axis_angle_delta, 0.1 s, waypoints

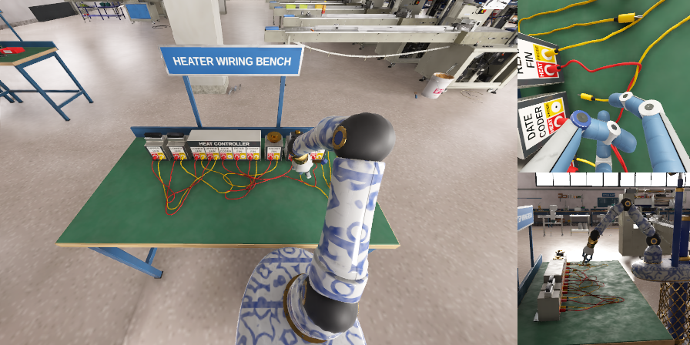R 588 -78 76, 33 -35 -88, -65 59 -48, 26, tips 0 29 102, 15 8 146, -15 9 146. Base. Head 0 49. Camera 18 151 712, 66 0 -75, 0 -100 0

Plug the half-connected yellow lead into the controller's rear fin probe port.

position: 2.2 0.8 -1.4; rotation: 0.03 0.01 1.00 22.1; gripper: 2.5; thumb: 0.0 0.0 -0.1; index: 0.0 0.0 0.0; middle: 0.0 0.0 0.0
base: 0.0 0.0 0.0
head: 0.6 0.2
